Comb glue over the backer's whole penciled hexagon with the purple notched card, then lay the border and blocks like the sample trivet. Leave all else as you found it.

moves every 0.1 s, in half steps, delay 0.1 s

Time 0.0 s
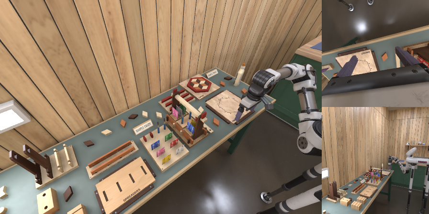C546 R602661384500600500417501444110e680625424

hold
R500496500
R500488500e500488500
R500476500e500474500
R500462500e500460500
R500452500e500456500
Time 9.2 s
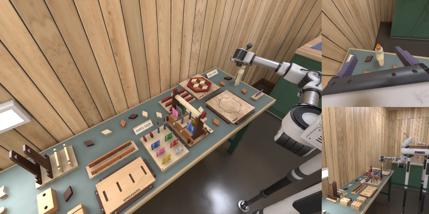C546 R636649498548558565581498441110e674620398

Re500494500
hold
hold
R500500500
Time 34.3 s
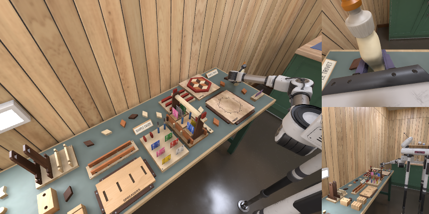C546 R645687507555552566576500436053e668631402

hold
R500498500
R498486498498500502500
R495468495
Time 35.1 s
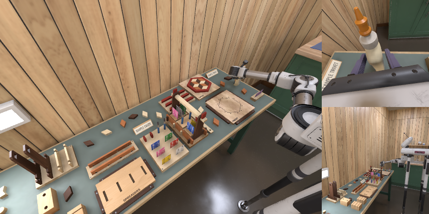C546 R643672505553556564577500436054e671623401

R482400480
R481408482
R485430485
R490452488
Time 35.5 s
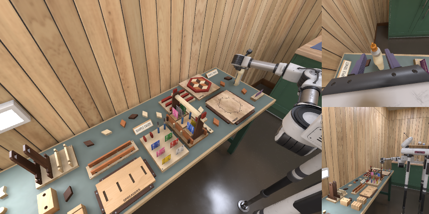C546 R640655501552557563577500436054e671614399

R495476495
R500492498
hold
hold
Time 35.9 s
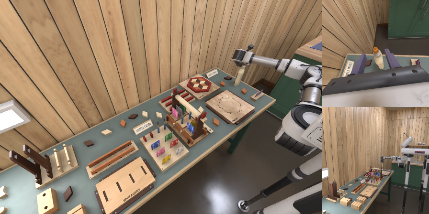C546 R639651500553557563577500436054e672612399

hold
R505504507
R511510515
R518516522500498500500
R521520525
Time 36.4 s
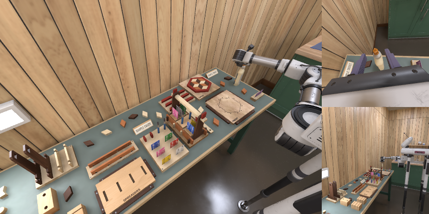C546 R641653503552557563577500436054e671613399

R522518523500498500500
R515512517500498500500
R508506510
hold
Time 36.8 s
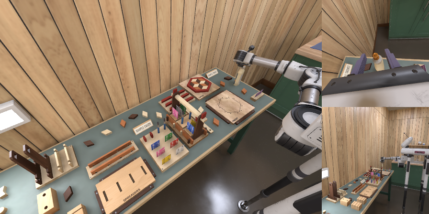C546 R644655506552557564578500437054e671615399

hold
R500500500500500500460
R500500500500500500460e498490500
R500500500500500500460e500494498
R500498500e500494498
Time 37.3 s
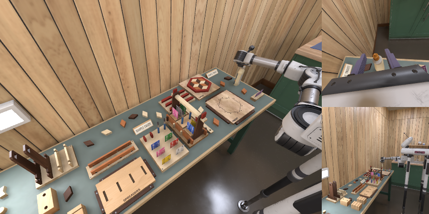C546 R644655506552557564578500437050e671614399

R500500500500500500460
R500500500500500500465
hold
hold
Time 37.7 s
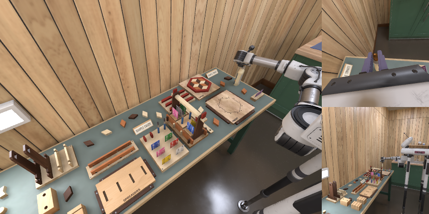C546 R644655506552557564578500437014e671614399

hold
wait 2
R500506500
R500512500
hold
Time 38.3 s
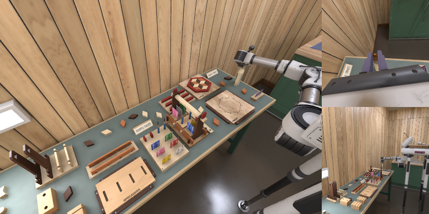C546 R644656506552557564578500437014e671614399

hold
hold
R500510500
R500514500
hold
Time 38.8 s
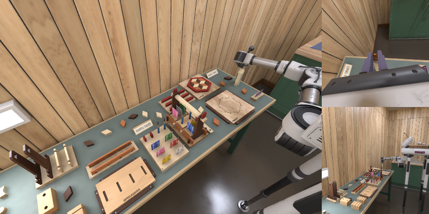C546 R644656506552556564578500437014e671615399

hold
R500502502500500500500
hold
hold
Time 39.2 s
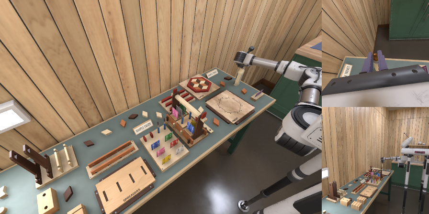C546 R644656506552556564578500437014e671615399

hold
R500500500
hold
hold
hold
hold
R500500500500500500526
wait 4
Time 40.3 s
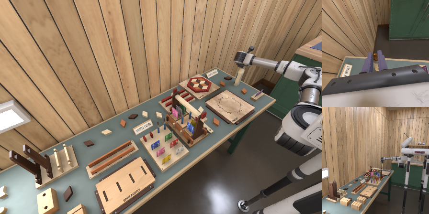C546 R644656506552556564578500437034e671614399

hold
hold
hold
R491494492498500502500
R479480475
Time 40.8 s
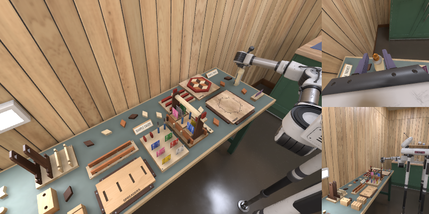C546 R643656505552557564578500437040e671614399

R476468468498500502500
R488464477498500502500
R508470481495502505490
R525480468488504510500
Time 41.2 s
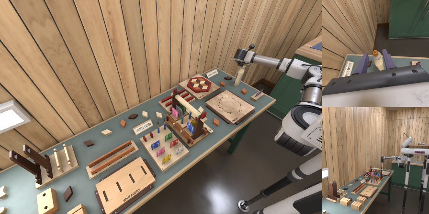C546 R641650501551559563578500437040e673610397

R538498453482508517500
R547516442477510522500
R545532442475510523500
R542538445472510525500
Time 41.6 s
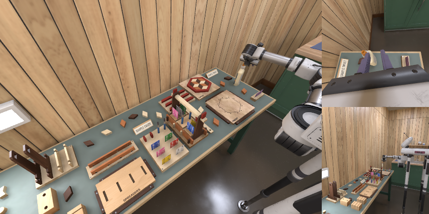C546 R651653489545575548573500432030e680611391

R537540450472510525500
R535542452474510525500
R530544453474510525500
R530544455476510528500
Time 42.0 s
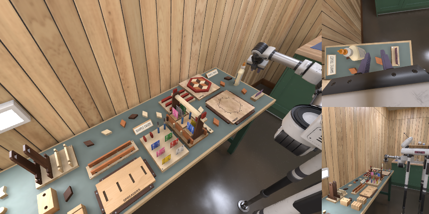C546 R657660481535588533569500428030e686616386

R527544457476510528500
R527548457476510528500
R527550459476510528500
R527556459478510528500
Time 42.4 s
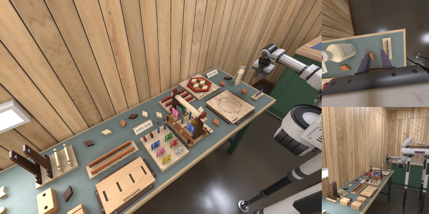C546 R663670471516598514563500422030e690622381

R527562461480510527500
R524570462481510525500
R516568471484508519500
R510556482489504512500
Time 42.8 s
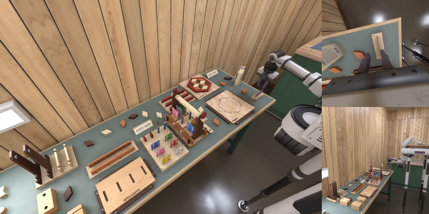C546 R667682465502600502559500419030e692631378

R504534493497502505500
R500516498
R500504500500500500500
hold
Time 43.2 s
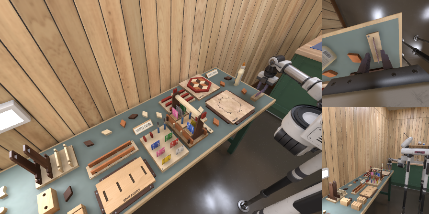C546 R667687464500600500558500419030e692634377

hold
R498504498
R497512495
R497522495
R496528497
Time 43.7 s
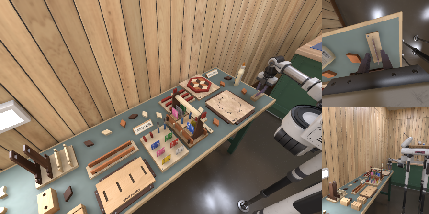C546 R667689463500600500558500419030e693635377

R498526498
R500520498500500500470
hold
R500504500
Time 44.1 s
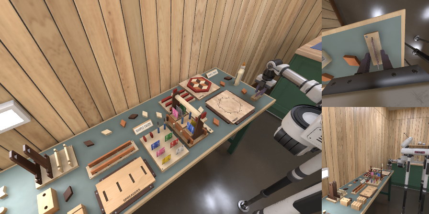C546 R667693463500600500558500419023e693637376

hold
hold
hold
R500498500
R500486500
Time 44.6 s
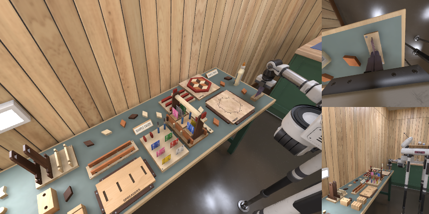C546 R667693463500600500558500419000e693637376

R498470500500498500500
R493460494500488500500
R486462489500474500500
R477470483500454500500
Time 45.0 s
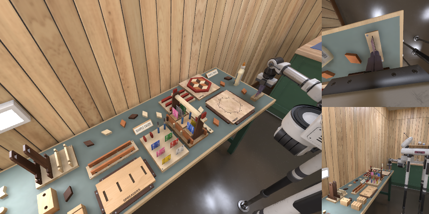C546 R666687462500600500562500422000e693633376

R472478480500440500500
R470486477500430500500
R470490477500428500500
R472492480500426500500
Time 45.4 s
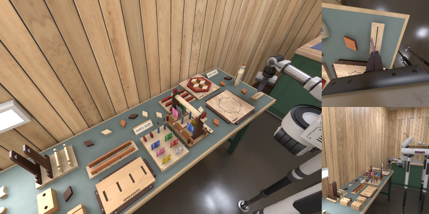C546 R660683458500600500589500454000e695631374

R473494480500426500500
R475494481498428502500e503500495
R475496483498428502500e500506498
R475496484500428500500
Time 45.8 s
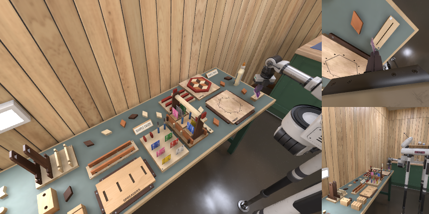C546 R655682454500600500600500502000e695631373

R475496483500426500500
R477498481500426500500
R477498483500426500500
R477498485500428500500
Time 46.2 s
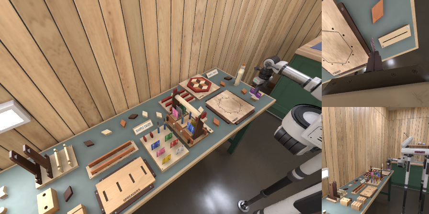C546 R650681450500600500583500556000e696630372

R477498483500428502500
R477498483498426502500
R479500483500426500500
R477498483500426500500e500504500
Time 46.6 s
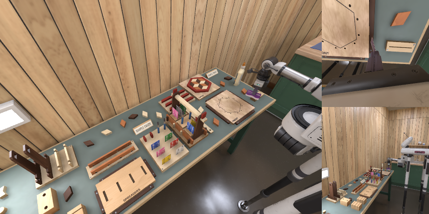C546 R646681447500600500550500586000e696629372

R477500483500428500500
R477500483500428500500
R477500483500426500500
R475500483500426500500
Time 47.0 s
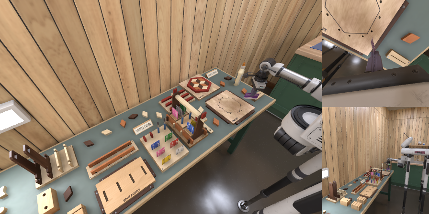C546 R641681443500600500496500600000e696630372

R475502483498426500500
R473502480498428500500
R473504480500428500500
R470504477500426502500e500508500
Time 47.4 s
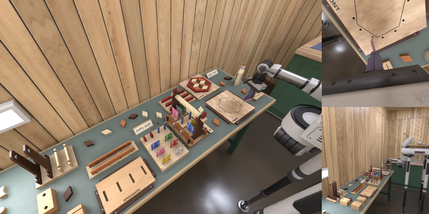C546 R636681440500600500453500588000e696629372

R470508477500428502500e500510500
R470510477500432500500e497512504
R472514480500440500500e494508507
R477520483500456500500
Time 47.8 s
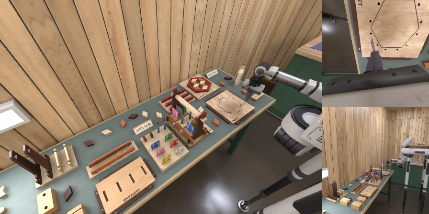C546 R630683435500600500417500556000e695631373

R484524488500474500500
R493516494500488500500
R496506499
hold
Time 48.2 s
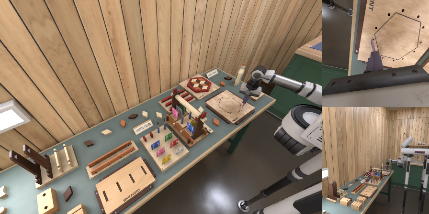C546 R628686433500600500409500541000e695633373

R500500500
hold
R499504496
R496510491
R496514491
R499514496
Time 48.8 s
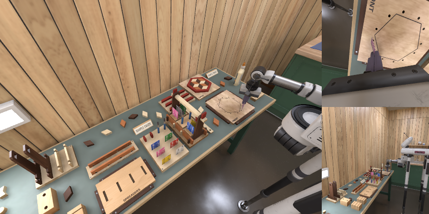C546 R627688432500600500409500541000e695633372

R500512500
R500512500
R500510500
R500508500
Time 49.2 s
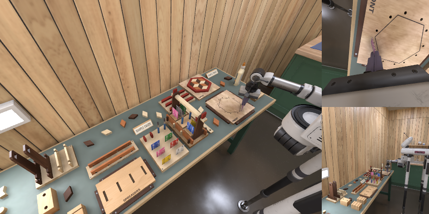C546 R627690432500600500409500541000e695634372

hold
R498506502
R491506504
R484506507
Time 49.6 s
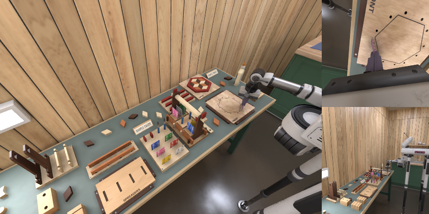C546 R627690432500600500409500541000e695634373

R470504514
R455504521
R441504527
R435504529
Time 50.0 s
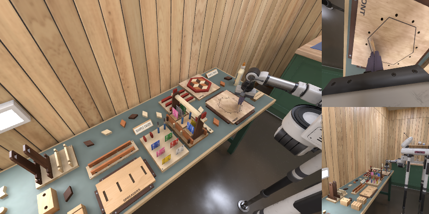C546 R619690436500600500409500541000e690634380

R432504531
R432504531
R432504531
R432504531
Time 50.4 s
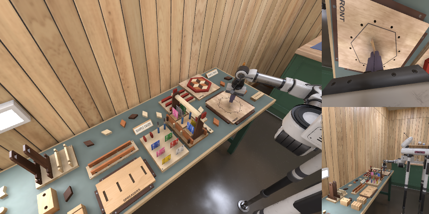C546 R604690442500600500409500541000e681634391

R434504531
R434504531
R448504524
R473504513
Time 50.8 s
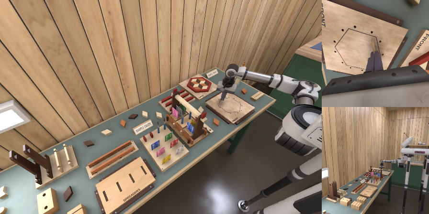C546 R594690447500600500409500541000e671633400

hold
hold
R504490503500508500500
R509480508500518500500
R518480514500536500500
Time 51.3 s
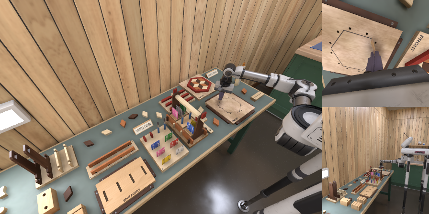C546 R593689448500600500410500544000e671632401

R528488520500554500500
R535496526500572500500
R541500531502580500500
R541502531502582500500
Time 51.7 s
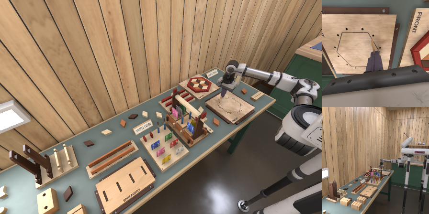C546 R599687452500600500435500576000e673631399

R539504529500580500500e508510493
R532508523500568500500
R527512520500552500500
R516510512500532498500
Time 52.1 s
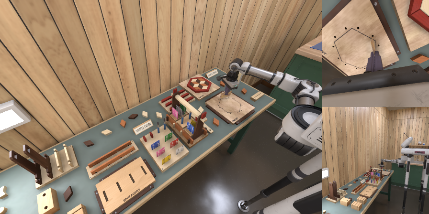C546 R606688458500600500483500599000e674633398

R509508506500516498500
R502506500
hold
hold
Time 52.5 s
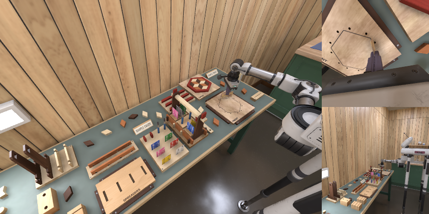C546 R608690459501600500490500600000e674634398

hold
R500502500
R500506500
R500508500
R500508498
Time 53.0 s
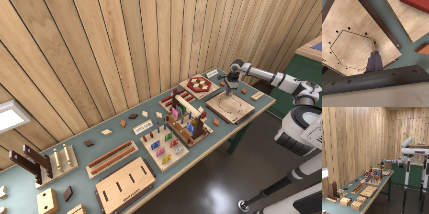C546 R608690459500600500490500600000e674634398

R500508492
R501506484500500500500
R503506468
R504506452
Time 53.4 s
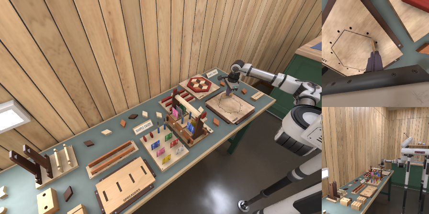C546 R608690456500600501490499600000e676634396

R505506438
R506506430
R505506427
R505504426
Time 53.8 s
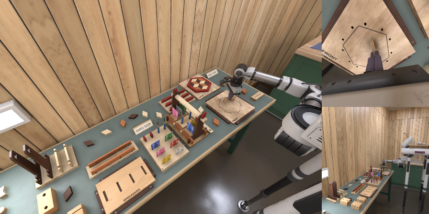C546 R609690443500600501490499600000e683634390

R505504426
R507506428
R506504430
R506504430
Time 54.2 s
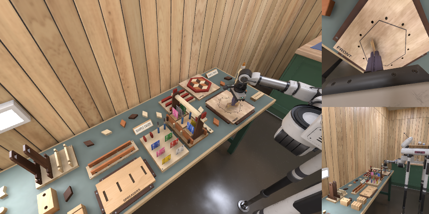C546 R610690429500600501490499600000e688635383

R503506446
R502506470
hold
hold
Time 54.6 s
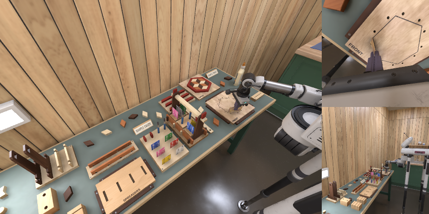C546 R611690422500600501490499600000e691635379

hold
R503490507498508500500
R507480516498518500500
R517478536500536500500
R528488553500554500500
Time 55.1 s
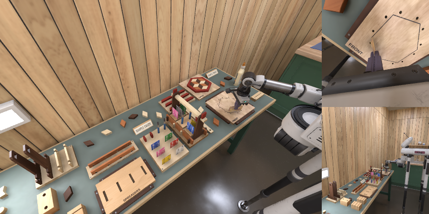C546 R612688424500600500498500600000e691633380

R535494569500572500500
R537500577500580500500
R539502580500582500500
R539504578502580500500e489508514
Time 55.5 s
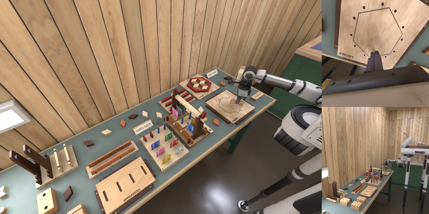C546 R619687438500600500546500589000e689633382

R533506566502568500500e487512516
R524510550502552500500
R514512530500532498500
R507510514500514498500
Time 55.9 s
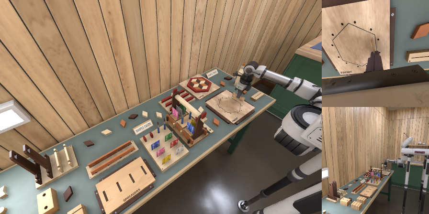C546 R624688450499600500579501561000e687635385

R501506504500504500500
hold
hold
hold
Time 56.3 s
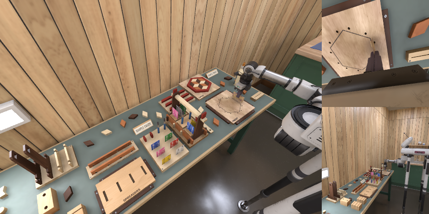C546 R625690451500600500581500558000e687635385

R500504500
R502508500
R500510500
R498508498
R493508494
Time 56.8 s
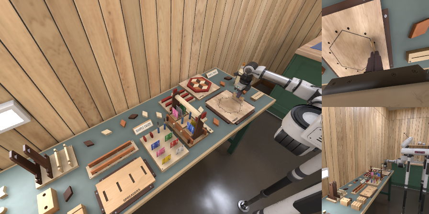C546 R625690451500600500581500558000e687635385

R486506489
R471506482500500500500
R457506473
R446506464
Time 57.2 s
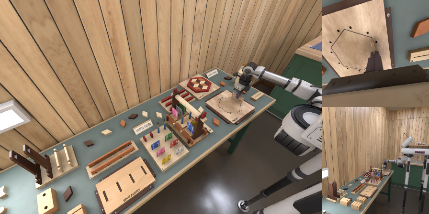C546 R620690448500600500581499558000e686635386

R441504459
R440504457
R438504456
R439504459
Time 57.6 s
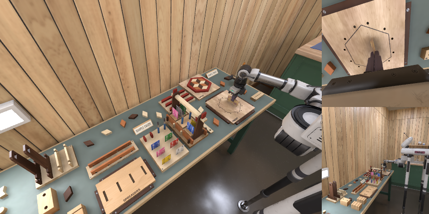C546 R611690441500600500581499558000e684636388

R439504459
R439504459
R441504459
R454504468
